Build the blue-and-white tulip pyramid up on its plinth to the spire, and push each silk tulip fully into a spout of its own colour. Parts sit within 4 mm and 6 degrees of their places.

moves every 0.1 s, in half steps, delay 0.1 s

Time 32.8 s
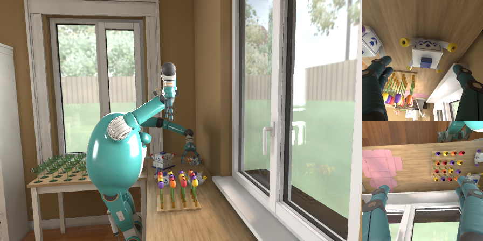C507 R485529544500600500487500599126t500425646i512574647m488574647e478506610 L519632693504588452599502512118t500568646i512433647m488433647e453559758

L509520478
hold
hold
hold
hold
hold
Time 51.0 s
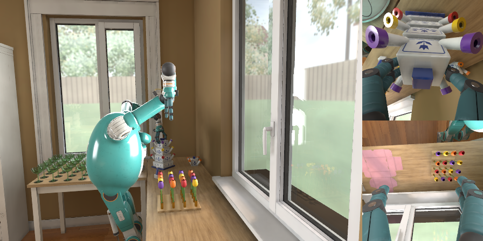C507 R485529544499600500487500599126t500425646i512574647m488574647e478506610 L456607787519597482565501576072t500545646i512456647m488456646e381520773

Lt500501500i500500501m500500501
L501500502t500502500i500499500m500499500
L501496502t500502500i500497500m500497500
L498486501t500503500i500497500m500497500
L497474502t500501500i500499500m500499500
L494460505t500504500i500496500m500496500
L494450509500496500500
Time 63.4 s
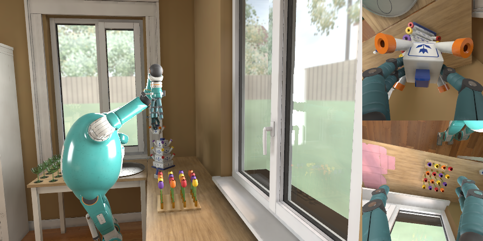C507 R468529557500600499465500594126t500425646i512574647m488574647e447506619 L447576795520598491539501592056t500537645i512464646m488464646e371535765

L538524468498538495500
L521526482498524496500
L507518495499510498500
hold
L500498500
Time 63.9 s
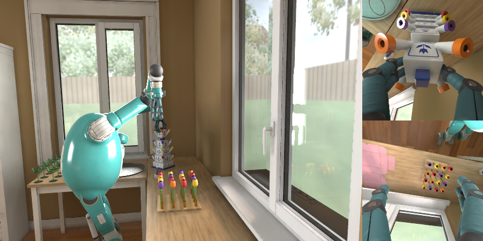C507 R468529557500600499465500594126t500425646i512574647m488574647e447506619 L456582787519597483565501576056t500537645i512464646m488464646e380539762

hold
hold
hold
L502506504
L502516505500502500500
L502518504
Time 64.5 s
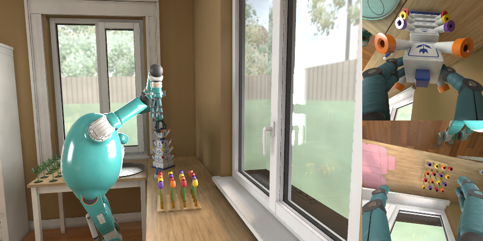C507 R468529557500600500465500594126t500425646i512574647m488574647e447506619 L457583787519597483565500576056t500537645i512464646m488464646e380539762

L501516502
L500516500
L500518500
L500520500
L500520500
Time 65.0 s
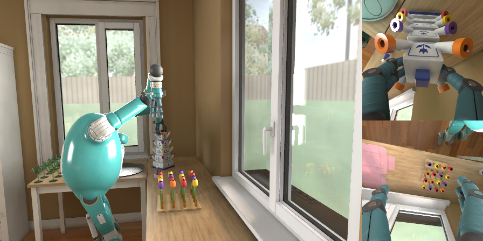C507 R468529557500600500465500594126t500425646i512574647m488574647e447506619 L457588787519597483566500575056t500537645i512464646m488464646e381541762

L500514500
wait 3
Lt500479495i500517497m500517497
L500502500t500493499i500506499m500506499
L500500500t500501500i500499500m500499500
L500498500t500502500i500498500m500498500
L498486501t500503500i500497500m500497500
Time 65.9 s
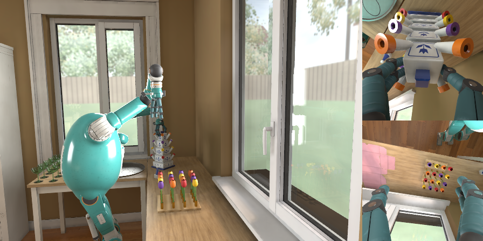C507 R468529557499600499465500594126t500425646i512574647m488574647e447506619 L457591787519597483566500575058t500538645i512463646m488463646e380543762

L495472504t500501500i500499500m500499500
L492456506
L496446500
L512442468
L531448432
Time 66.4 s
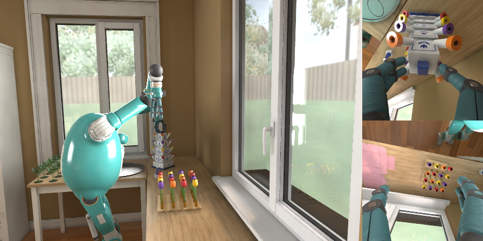C507 R468529557500600500465500594126t500425646i512574647m488574647e447506619 L456582788519597483566500575062t500540645i512461646m488461646e381539762

L534476404499500498500
L526510390497502497500
L509544391494504496500
L498566400492506492500e462524517
L485584412492506491500
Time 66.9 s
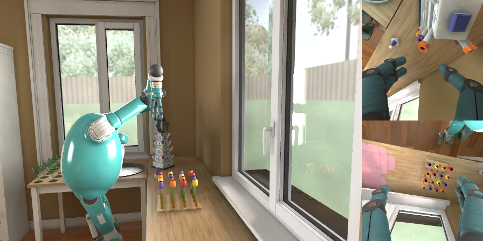C507 R468529556499600500465500594126t500425646i512574647m488574647e447506619 L462579763521596481567500574062t500540645i512461646m488461646e378539763

L478592420490504493500
L473600429490504493500
L470602437492506492500
L466606443492506492500
L466608447492504492500
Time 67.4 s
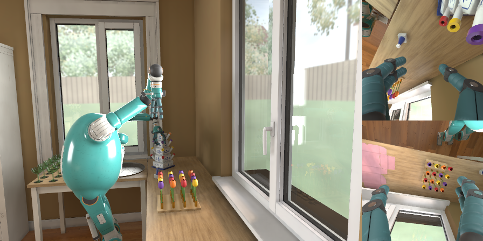C507 R468529557500600500465500594126t500425646i512574647m488574647e447506619 L456605741527592473570501571062t500540645i512461646m488461646e367548767

L463610451492504492500
L462608453493504494500
L465602461495504493500
L470592467495504493500e488538499
L481572476496504495500
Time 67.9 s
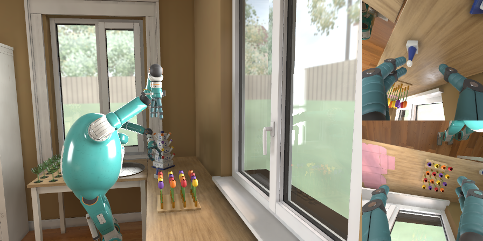C507 R468529557500600500465500594126t500425646i512574647m488574647e447506619 L447634727531589466573500568062t500540645i512461646m488461646e360560768

L490552482496502495500
L497524493
hold
L500500500
hold
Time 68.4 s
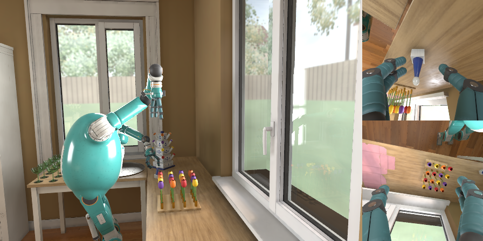C507 R468529557500600500465500594126t500425646i512574647m488574647e447506619 L444645723534586463574500567062t500540645i512461646m488461646e359566767

L501504497
L506518478500496500500
L510536458500490500500
L516550456500492500500
L521556463500494500500t500496500i500504500m500504500
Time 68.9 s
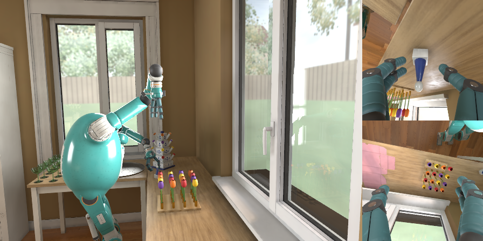C507 R468529557500600499465500594126t500425646i512574647m488574647e447506619 L445651717535586464571500570062t500540645i512461646m488461646e361569766

L521552473t500494500i500505500m500505500
L516542482t500497500i500503500m500503500
L509524492t500492499i500506499m500506499
Lt500500501i500501500m500501500
Lt500501500
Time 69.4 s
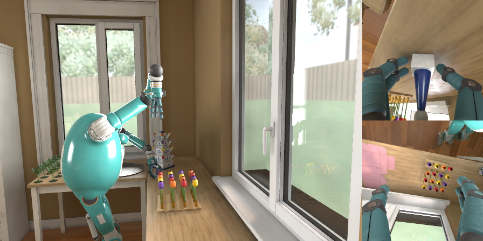C507 R468529557500600499465500594126t500425646i512574647m488574647e447506619 L449662712536586465570500571050t500534645i512466646m488466646e368579761

hold
Lt500495500i500504500m500504500
Lt500495500i500505500m500505500
hold
Lt500495500i500505500m500505500
Lt500495500i500505500m500505500
Lt500495500
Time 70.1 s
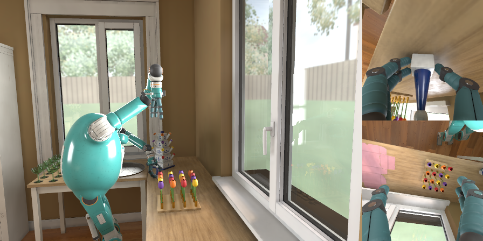C507 R468529557500600500465500594126t500425646i512574647m488574647e447506619 L449662712536586465570500571043t500530645i512471646m488471646e368579761

Lt500495500i500505500m500505500
Lt500497499i500502499m500502499
Lt500491497i500506498m500506498
Lt500486495i500510497m500510497
L500496500t500485495i500511497m500511497
L500474500i500512497m500512497
L499448503501498502500
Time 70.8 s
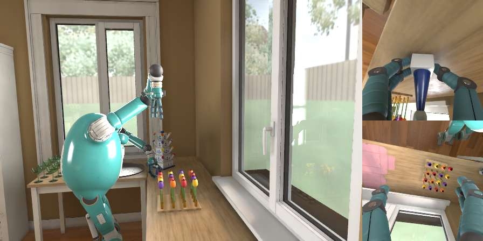C507 R468529557500600499465500594126t500425646i512574647m488574647e447506619 L449661712536587465570500571035t500526645i512474646m488474646e368579762

L489432516502488504500
L479422531503474507500e473440523
L473406547504466509500e465424524
L470394557504462509500e457418521
L471392563502460510500e452418515
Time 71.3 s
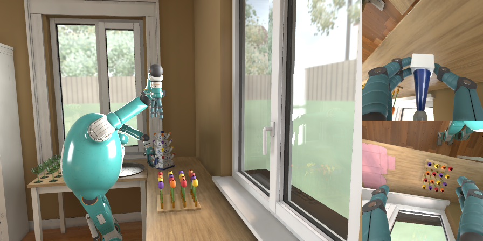C507 R468529557500600500465500594126t500425646i512574647m488574647e447506619 L445639720537589475554502584035t500526645i512474646m488474646e362565767

L474394566502460510500e454420509
L480392570503460507500
L485396570502458505500
L493392573503458503500
L496396576503456503500
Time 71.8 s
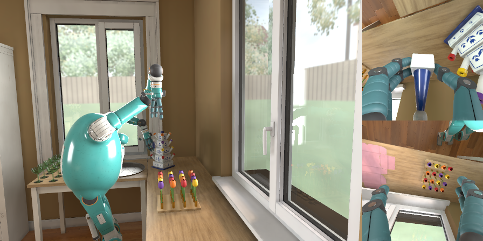C507 R468529557500600499465500594126t500425646i512574647m488574647e447506619 L439610739538592492517502599035t500526645i512474646m488474646e349544769

L502400580503454503500
L509404581504452500500
L518408586505450498500
L528412588505446496500
L539422590506444493500
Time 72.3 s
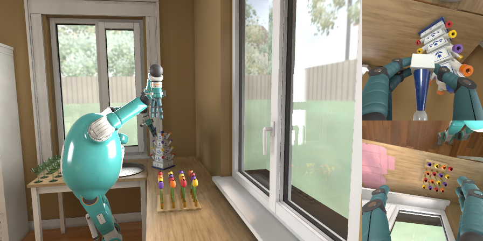C507 R468529557500600499465500594126t500425646i512574647m488574647e447506619 L442583763536592512472498596035t500526645i512474646m488474646e346534768

L548436588507442490500e556498497
L552458578508446488500
L552478564507452486500
L538506542506464489500
L524518524506476493500
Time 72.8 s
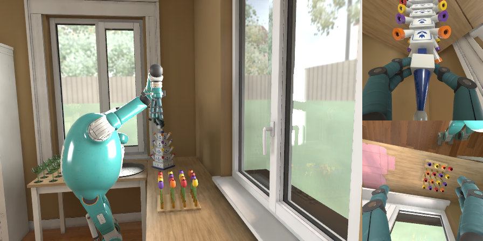C507 R468529557500600499465500594126t500425646i512574647m488574647e447506619 L454571784533588534429500571035t500526645i512474646m488474646e361535767

L511514510
L503506501501498497500
hold
hold
hold
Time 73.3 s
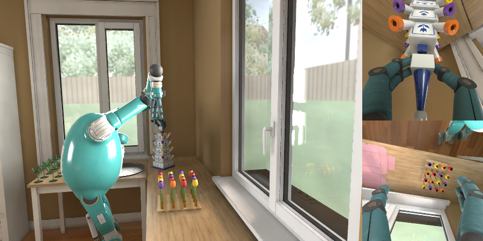C507 R468529557500600500465500594126t500425646i512574647m488574647e447506619 L456573786533586538424500565035t500526645i512474646m488474646e364537767

hold
L501508497503502497500
L500516496506504493500
L498520496
L499516498
L499518498
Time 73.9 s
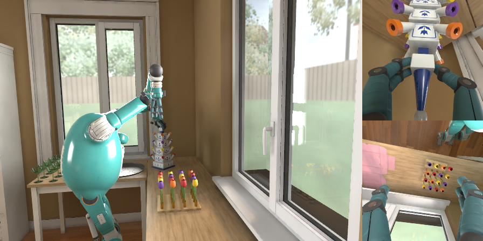C507 R468529557500600500465500594126t500425646i512574647m488574647e447506619 L456576786536584540425501567035t500526645i512474646m488474646e361538767

L502520499
L500524500
L500524500
L500514500
hold
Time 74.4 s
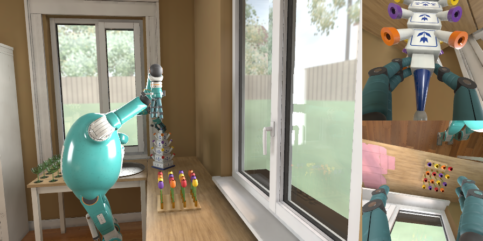C507 R468529557500600499465500594126t500425646i512574647m488574647e447506619 L457582786537584540425501567035t500526645i512474646m488474646e361540767

hold
Lt500493498i500506499m500506499
L500500500t500499500i500501500m500501500
Lt500502500i500498500m500499500
L500496500t500503500i500497500m500497500
L496486495502500499500t500503500i500496500m500496500
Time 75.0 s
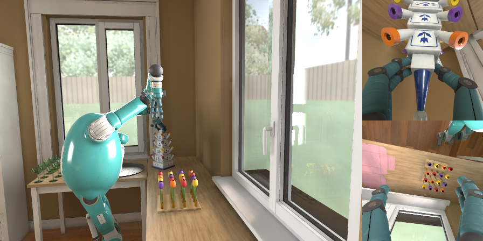C507 R468529557500600499465500594126t500425646i512574647m488574647e447506619 L456582786536584539425501567038t500528645i512473646m488473646e361540767

L492472491t500499500i500500499m500500499
L484454483t500502500i500499500m500498500
L481438476500502500500t500502500i500499500
L482418460502516504500i500498501
L492404447503530507500
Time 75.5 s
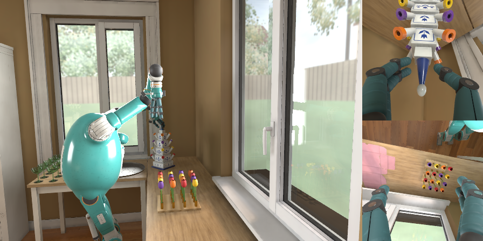C507 R468529557500600499465500594126t500425646i512574647m488574647e447506619 L453570781537584539427500568043t500531645i512470646m488470646e359536767

L510414439506546508500
L528434435507558510500t500501500e527480492
L540458437508562509500e532486493
L545474439511562506500
L547488442514562502500
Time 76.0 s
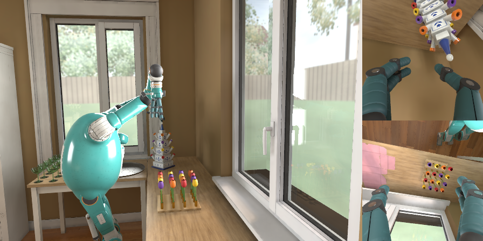C507 R468529557499600499465500594126t500425646i512574647m488574647e447506619 L459552763547585525468490594045t500532645i512469647m488470646e363530765

L547498442513562501500
L546508445515562500500
L544514446516560497500
L539520446517560495500
L535526445518560492500
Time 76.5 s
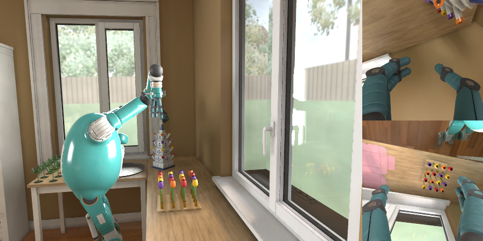C507 R468529557500600500465500594126t500425646i512574647m488574647e447506619 L472553747556582507524476594046t500532645i512469647m488470646e372532764

L531530447519560489500
L529532446521560489500
L524534446522558486500
L520538445521558484500
L514540448522556481500
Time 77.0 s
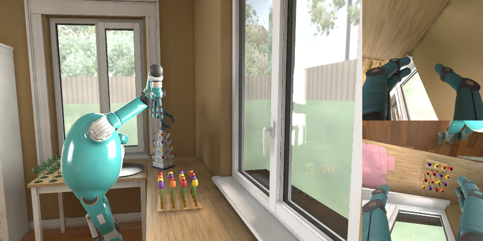C507 R468529557500600500465500594126t500425646i512574647m488574647e447506619 L480562732564576489565455561046t500532645i512469647m488470646e376539764

L510542448523556479500
L506546445523556479500
L502548445524554476500e495530502
L497548444525552472500
L493548444525550472500
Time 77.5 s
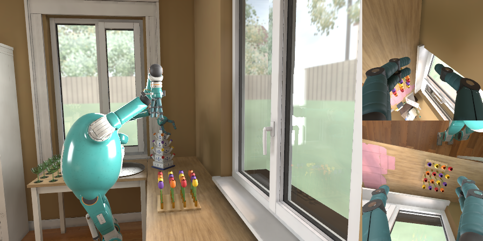C507 R468529557500600500465500594126t500425646i512574647m488574647e447506619 L482573716568567470572431510046t500532645i512469647m488470646e376548764

L488550444524548470500
L483552442525548467500
L479554442526548465500
L476552441527546462500
L473554440527542462500
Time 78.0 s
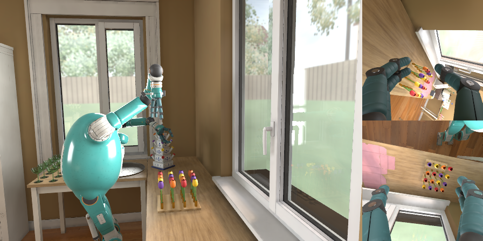C507 R468529557500600500465500594126t500425646i512574647m488574647e447506619 L477587700570554453541416464046t500532645i512469647m488470646e373559765

L470556437526542460500
L465556435525540458500
L459556433525538456500
L459554431526536454500
L458554429526534454500
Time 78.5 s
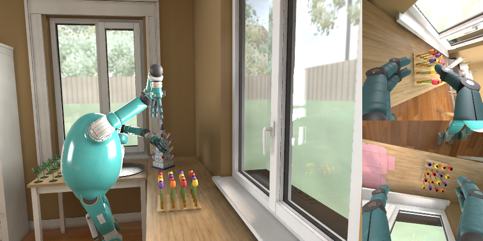C507 R468529557500600500465500594126t500425646i512574647m488574647e447506619 L467602681568540439489423437046t500532645i512469647m488470646e369572763

L454556426525532452500
L455556422524532450500
L454556415523530448500
L457554412523526448500
L464552402522524446500
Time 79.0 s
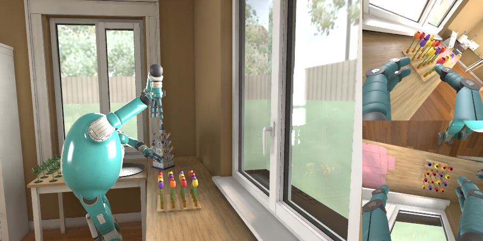C507 R468529557500600500465500594126t500425646i512574647m488574647e447506619 L455616659564523426439456434046t500532645i512469647m488470646e367589757

L475550393521524447500e510584432
L494542391518520453500
L512532399515514460500
L523520418509508476500
L524512446503502492500
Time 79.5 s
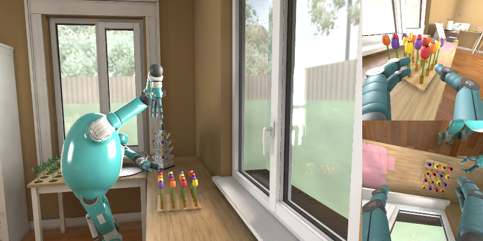C507 R468529557500600499465500594126t500425646i512574647m488574647e447506619 L452627631557509419418498442046t500532645i512469647m488470646e372610738

L515504474
hold
L501500502500500500500
hold
hold
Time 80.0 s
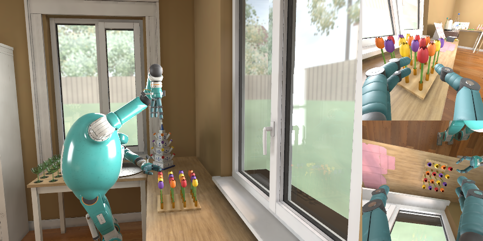C507 R468529557500600499465500594126t500425646i512574647m488574647e447506619 L455628626557509418418500443046t500532645i512469647m488470646e375613732

L508498483
L518496466
L525496458
L527500457t500497500i500503500m500502500
L525502463m500503500
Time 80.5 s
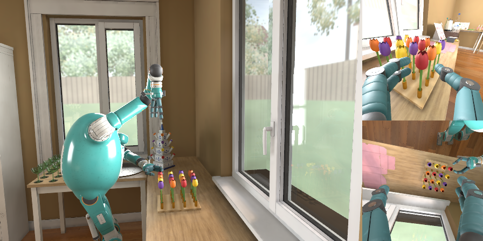C507 R468529557500600499465500594126t500425646i512574647m488574647e447506619 L459627619557509418418500443046t500532645i512469647m488470646e379615726

L519502474i500503500
L510502487t500496500i500505500m500505500
Lt500496500i500505500
Lt500496500i500505500m500504500
Lt500496500i500505500m500505500
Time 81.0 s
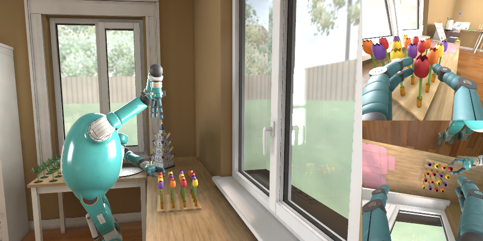C507 R468529557500600499465500594126t500425646i512574647m488574647e447506619 L462628614557509418418500443035t500527645i512475647m488475646e383616720

Lt500496500i500505500
Lt500496500i500505500m500504500
Lt500501500i500505500m500505500
Lt500497499i500503499m500502499
Lt500491497i500507498m500506498
Lt500483494i500510496m500509496
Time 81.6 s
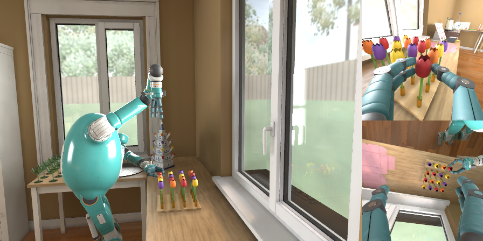C507 R468529557500600499465500594126t500425646i512574647m488574647e447506619 L462628614557509419418500442028t500525645i512480647m488479647e383616720

Lt500483494i500511496m500511496
L500496500i500512496
L500474500m500511497e494504496
L500448500e494506496
L500432500e498502496
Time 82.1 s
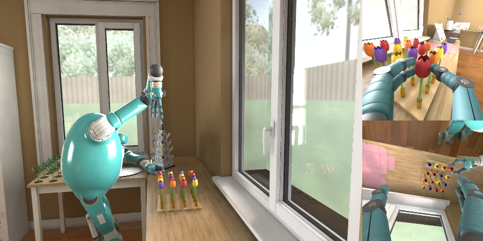C507 R468529557500600500465500594126t500425646i512574647m488574647e447506619 L462624614557509419418500442025t500522645i512481646m488480646e382617720

L501424502e504500498
L500406509e510492502
L495392519e515486513
L493382538
L490384557
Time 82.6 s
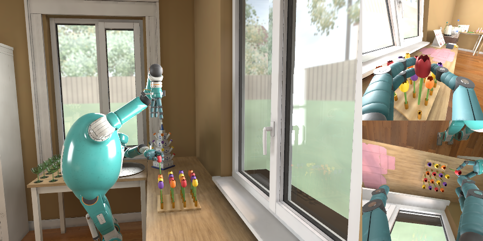C507 R468529557500600500465500594126t500425646i512574647m488574647e447506619 L462598617557509419418500442025t500522645i512481646m488480646e384615721

L487388574
L482398584
L481408596
L480416603
L478426610
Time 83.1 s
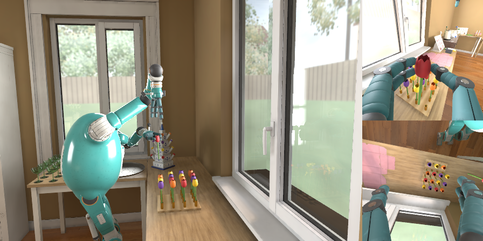C507 R468529557500600500465500594126t500425646i512574647m488574647e447506619 L457570640557509419418500442025t500522645i512481646m488480646e386600740

L476434615
L475442618498498501500
L476448620498494505500
L476456624497490508500
L475460627498486510500
